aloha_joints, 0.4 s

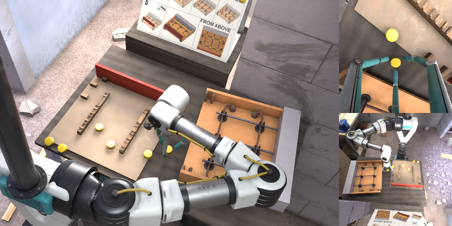R joints 91 62 -95 137 82 -86 72, 441 -211 23, 0 0 -100, 100 8 0, 46, tips 0 -29 200, 25 15 199, -25 15 199. Torso joints 280. Base. Camera -236 -400 1243, 55 16 -82, 37 -93 6
[1.592, 1.075, -1.661, 2.398, 1.430, -1.501, 1.253, 0.26, 0.000, -0.029, 0.200, 0.025, 0.015, 0.199, -0.025, 0.015, 0.199, 0.280, 0.000, 0.000, 0.000]

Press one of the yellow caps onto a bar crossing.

[1.587, 1.071, -1.693, 2.393, 1.399, -1.479, 1.253, 0.19, 0.000, -0.021, 0.200, 0.019, 0.012, 0.199, -0.019, 0.011, 0.199, 0.281, 0.000, 0.000, 0.000]
